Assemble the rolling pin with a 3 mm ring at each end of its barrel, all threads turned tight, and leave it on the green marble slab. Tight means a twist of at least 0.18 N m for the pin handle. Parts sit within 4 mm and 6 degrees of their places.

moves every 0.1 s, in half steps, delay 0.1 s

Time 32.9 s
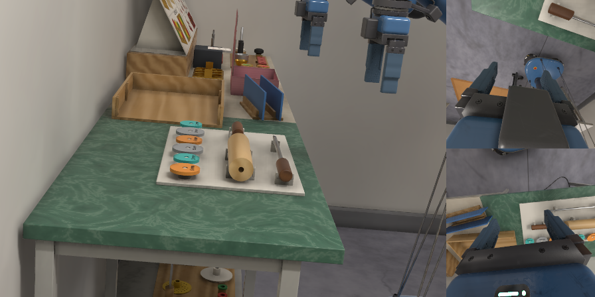C515 R558562709500600500509500400094e629525739 L577559587500600500491500600094e641525627

hold
B501501501
B504502503
B508504506
B511507510
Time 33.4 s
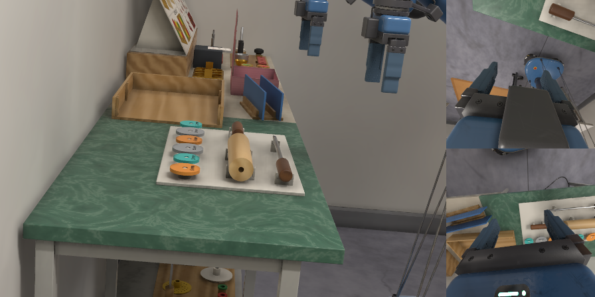C515 R557562707500600500510500400094e627525738 L577558585500600500490500600094e640525626

B515509513
B519511515
B522513518
B524515521
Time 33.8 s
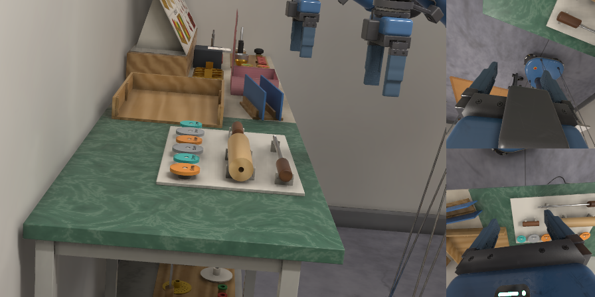C515 R550562697500600500514500401094e621525732 L575559576500600500486500599094e638525620

B526516523
B529517525
B531519526
B532520528
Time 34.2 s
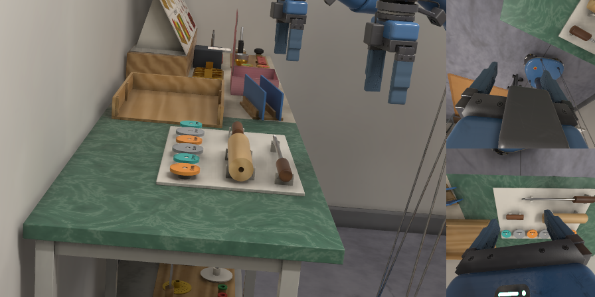C515 R540562679500600500521500402094e608525719 L573559560500600500479500598094e633525609

B533521529
B534521529
B535521529
B535521530
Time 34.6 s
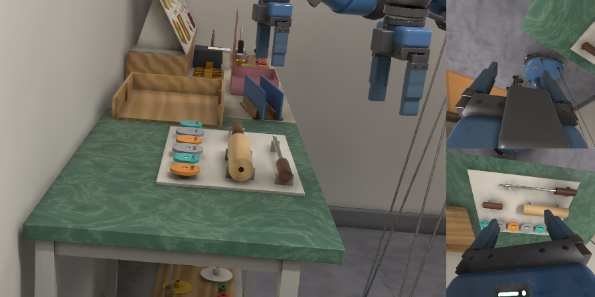C515 R527562651500600500531500405094e589525697 L572559536500600500469500595094e626525590

B534521530
B533521529
B532520528
B531519527
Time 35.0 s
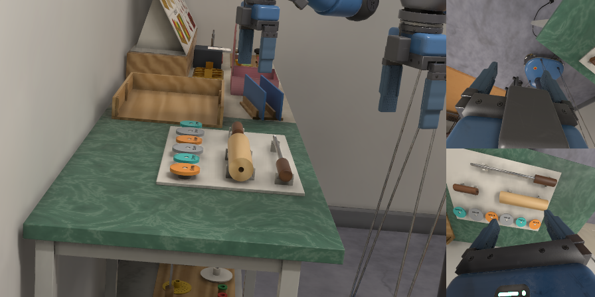C515 R519562629500600500538500408094e579525682 L574559518500600500462500592094e623525578

B529517525
B527516523
B524514520
B521513518
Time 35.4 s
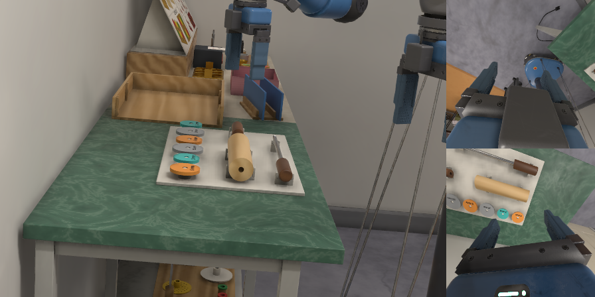C515 R513562607500600500545500411094e569525664 L576559501500600500455500589094e621525564

B518511515
B515509513
B511507510
B508505507
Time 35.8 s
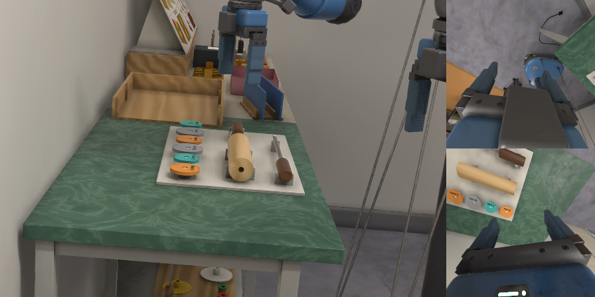C515 R511562593500600500549500413094e563525651 L579559490500600500451500587094e620525553

hold
hold
hold
hold
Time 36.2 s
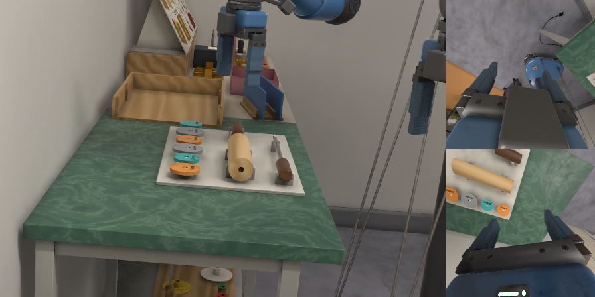C515 R510562592500600500550500413094e562525649 L579559489500600500450500587094e620525553

hold
hold
hold
R498504512500508500480 L493506521500494500460
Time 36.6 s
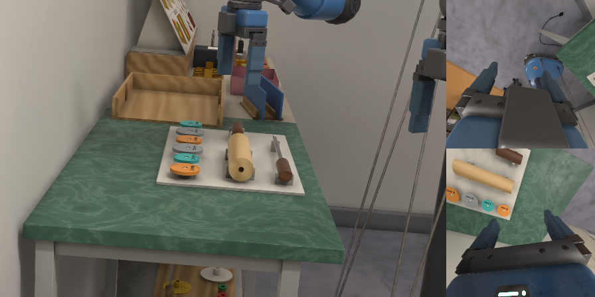C515 R510562592500600500550500413094e562525650 L579559489500600500450500587094e620525553

R494508530500516500500 L486514548500488500460
R490514549500524500500 L477520575503484499460
R487518563500532500500 L470524593503478499500
R486520567500536500500 L468526601503476499500
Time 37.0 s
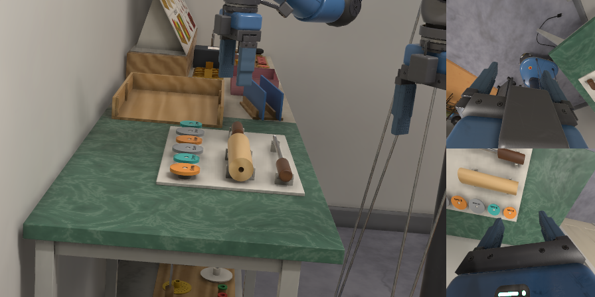C515 R509564600500600500537500407074e563527653 L575563501501600501442500581086e622528559

R486520565500536500500 L468528601504476499467
R487520563500536500500 L468530599505476497500
R487520563500536500500 L468532599505476497500
R487520563502534501500 L467530598504476499500
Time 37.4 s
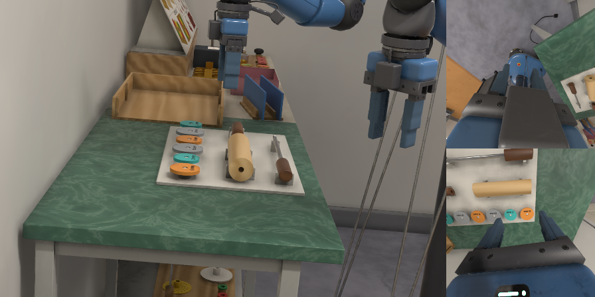C515 R505570616500600499506499400074e568530663 L567570526502600504426499567046e626531572

R484520564502534501500 L466528600504476499500
R486520565500536500500 L468528601504476499500
R486520565500536500500 L468530601504476499500
R486520565500536500500 L467530598504476499500
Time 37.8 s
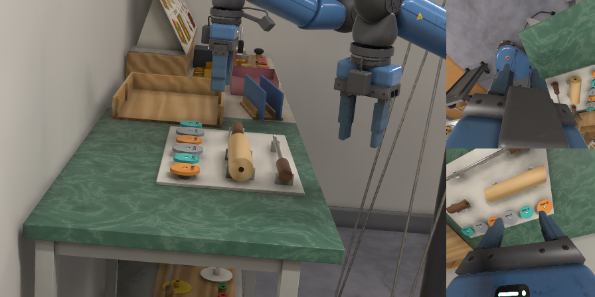C515 R503574629500600500482500402074e570531667 L561576546502600506416499554046e629532577

R485518563500536500500 L468530599504476499500
R487520563502534501500 L467528598504476499500
R486520565502534501500 L466528600504476499500
R486520565500536500500 L466528600504474499500
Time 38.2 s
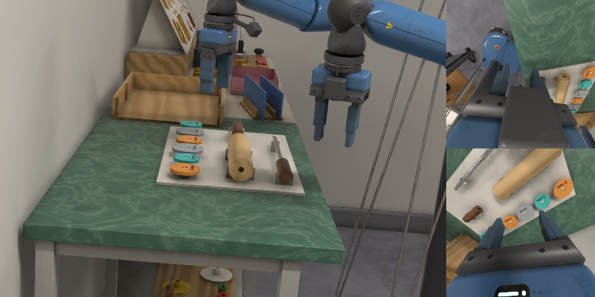C515 R499579645500600500453500412074e574532672 L553583571502600509407499536046e630533581

R486520565500536500500 L466528600504474499500
R485520563502536501500 L464528600504476499500
R485520563502536501500 L464530600503476499500
R486520565500534500500 L464530600503476499500
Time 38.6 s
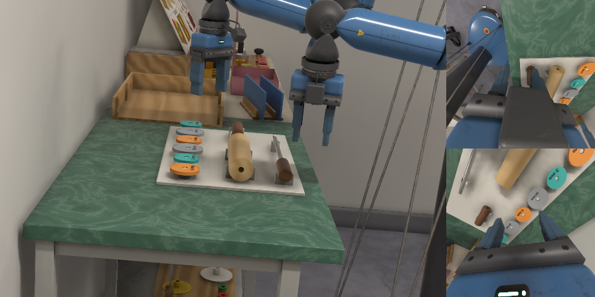C515 R497583658500600500433500426074e574532674 L547589591502599511402499519046e627532583

R486520565500534500500 L467528597504476499500
R485520563502536501500 L469524585504480501500
R485518563502536501500 L474524569504484501500
R486518565500534500500 L483520543504490501500
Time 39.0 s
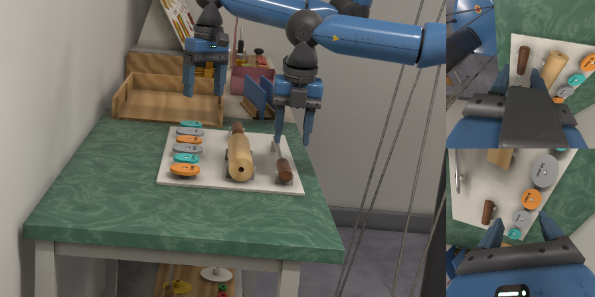C515 R493588674500600500413500450074e573532677 L540596612500599513400500502046e618530588

R486520565500534500500 L492516518502494501500
R487520563502536501500 L498512506
R487518563502536501500 L499506502
R487518563502534501500 L500502500
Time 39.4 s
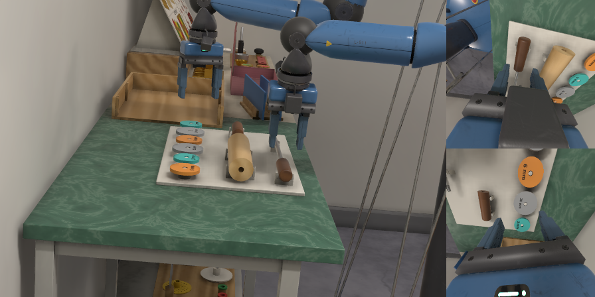C515 R490592688500600499403500475074e569532679 L539599615500599514400500499046e616530589

R486520561502534501500
R489520551500528500500
R490518541500522500500
R494516523500514500500
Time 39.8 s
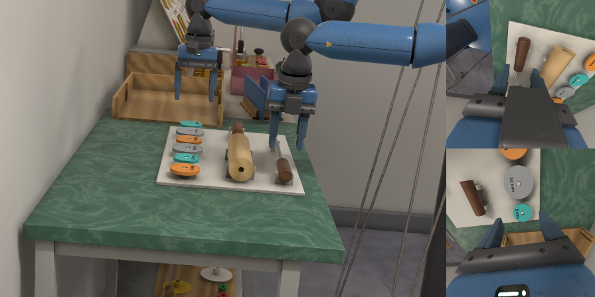C515 R488597700501600499400501497074e565530682 L539599615500599514400500499046e616530589

R497512508
R502510501
R502506501
hold
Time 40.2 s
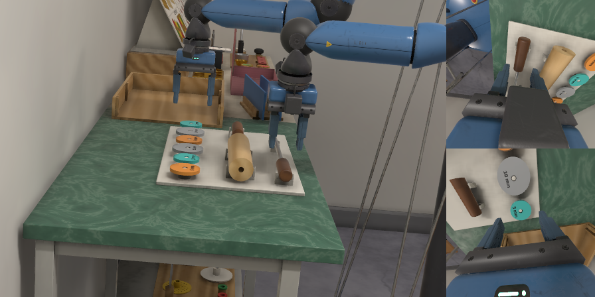C515 R487599701500600499400500499074e564530683 L539599615500599514400500499046e616530589

hold
R500518500 L501518503
R500538500 L501536503
R498548499 L503548505
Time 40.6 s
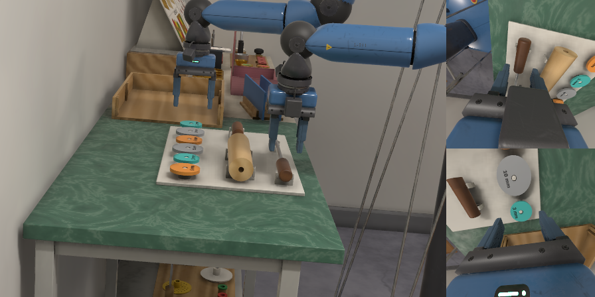C515 R488602701501600499400501499074e564530683 L539602615500599514400500499046e616530589

R498552499 L503550505
R498544499501500503500 L503542505
R500530500 L501530504
R502518501 L499518502
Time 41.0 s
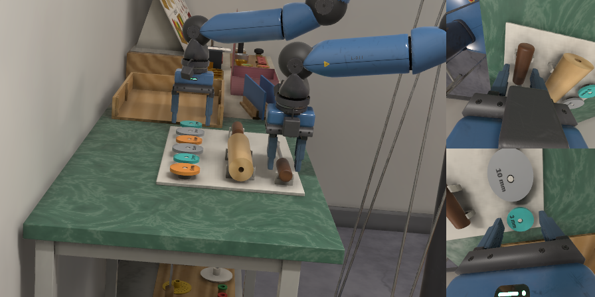C515 R487613701500600500400500499074e561529683 L540613616500599514400500499046e613529590

R502510501 L500510500
R500504500 L500504500
hold
hold
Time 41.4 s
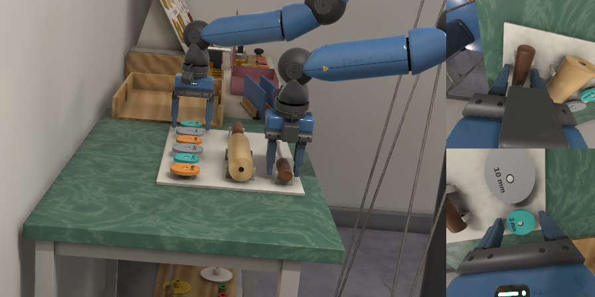C515 R487615701500600500400500499074e561529684 L539614616500599514400500499046e613529590

R500500500500500500460 L502500501500500500460
R500500500500500500460 L502500501500500500460
R500498500500500500460 L500500500500500500460
hold
L500498500500500500462
R500500500500500500460
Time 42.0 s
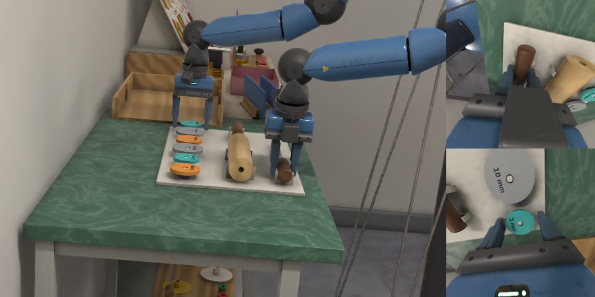C515 R487615701500600500400500499055e561529684 L540614616500599514400500499028e613529590

R500500500500500500490
R500500500500500500490
R500500500500500500490
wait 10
R500492500 L500484500
R501480498 L501470498
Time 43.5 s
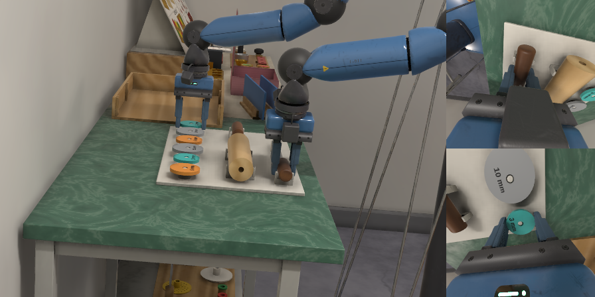C515 R487614701500600500400500499054e561529683 L540613616500599514400500499027e613529590

R506464489496500499500 L501462485500500506500
R513454473488498498500 L501460466499498515500
R524460447478496497500 L502470444498496525500
R531472426470496496500 L502480425497494533500
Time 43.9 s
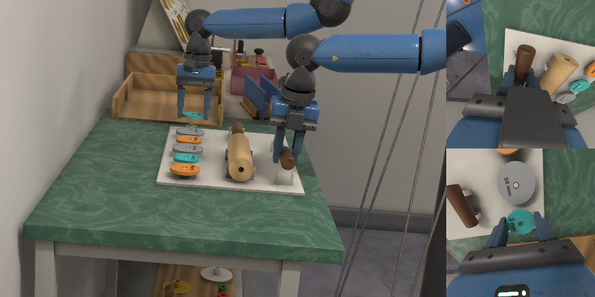C515 R490606695501600491400501498054e566531682 L539605609489599513401489498027e623531587

R535476417463496496500 L502484418499494535500
R535476415461496495500 L502484418498496537500
R535476415464496494500 L500484418496494537500
R535478417464496494500 L500484418496494537500
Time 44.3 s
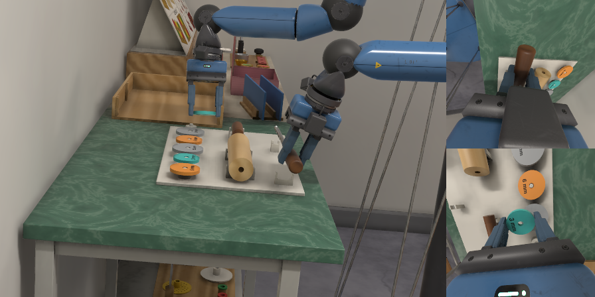C515 R497601678504595468400503495054e570532681 L540602593465593511406466494027e637533584

R535476417463496496500 L500482418496494537500
R535474415463498496500 L502482418498494537500
R535474417461498495500 L502482418498494537500
R536474417461496495500 L502482418497494535500
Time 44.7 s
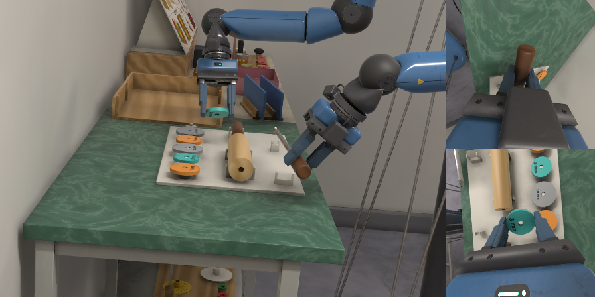C515 R504596659508582444400504491054e576533679 L540598575440580508420441491027e650533585

R536474417464496494500 L502480418497494535500
R534474419464496494500 L505480417496494537500
R533472420463496496500 L505482417496494537500
R533472420463496496500 L505480417497494535500
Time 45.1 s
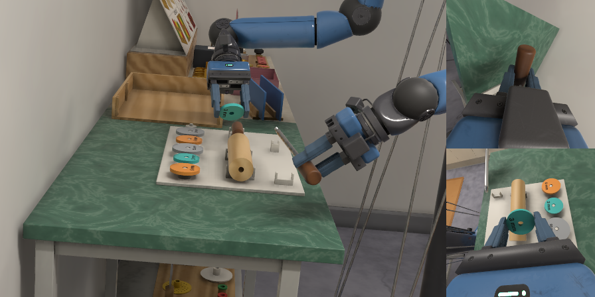C515 R513589639513561422401504486054e582533678 L541594554418558503442419490027e653532591

R536472419463496496500 L505478417499494535500
R536472419463496496500 L504478419498494537500
R535470421463496496500 L505476417496494537500
R535470423464496494500 L507476418497494535500
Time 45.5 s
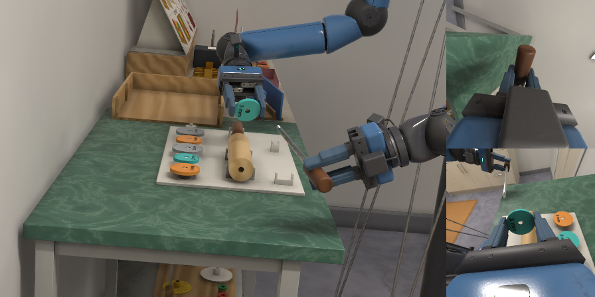C515 R519584623517540410402502482054e584533677 L542590538407537499464408489027e648533590

R531472426466498495500 L505476422497494535500
R529476432468498495500 L505478428497494533500
R526480443473498497500 L506484445498494525500
R517486457482498498500 L505488466499496515500
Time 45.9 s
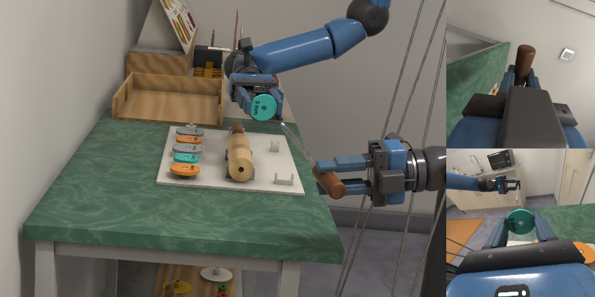C515 R527577606521513403402501479054e585533677 L543585520401511494490401490027e637533579

R509494473490500499500 L503494486500498506500
R505498485
R503500491 L499498502
R503500492
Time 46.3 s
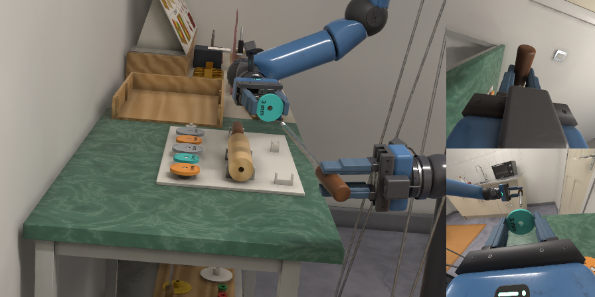C515 R528576601521509403402500479054e584533676 L543584518401508493493401490027e636533577

R502500494
R501500496 L500498500
hold
hold
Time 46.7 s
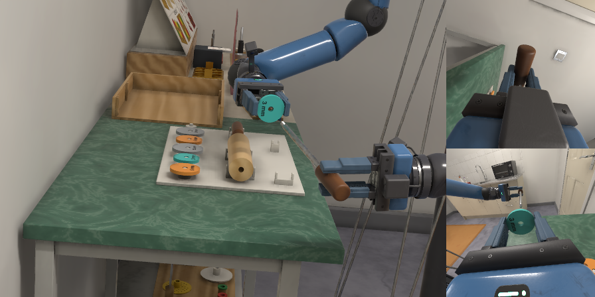C515 R529577600521509403402500479054e584533676 L543584518401508493493401490027e637533577

hold
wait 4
R504500487
R508502471
R512504453
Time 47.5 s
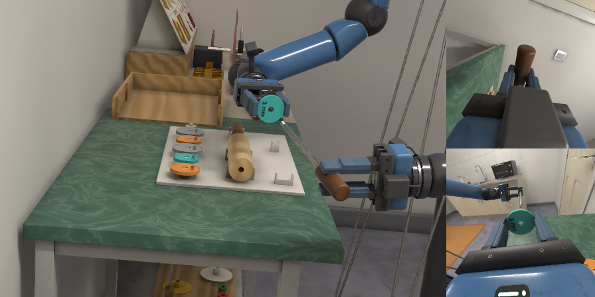C515 R529577599521509403402500479054e584533676 L543584518401508493493401490027e637533577

R514504441498500499500
R512504439
R510504444
R510504459
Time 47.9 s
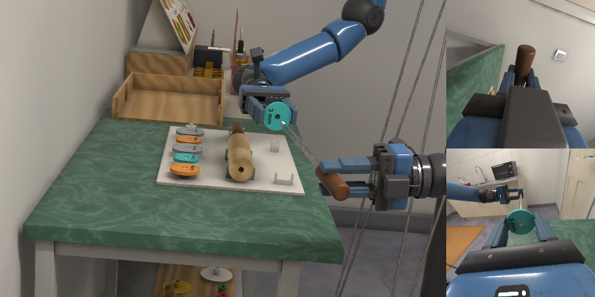C515 R532578585521508403402500479054e581533674 L543584518401508493493401490027e637533577

R508502469
R506502477
R505500480
R505502480
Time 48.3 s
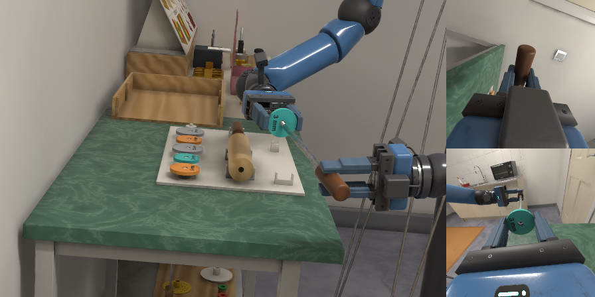C515 R533578578521508403402500479054e579533672 L543584518401508493493401490027e637533577

R505502480
R505500479
R506500477
R506502481
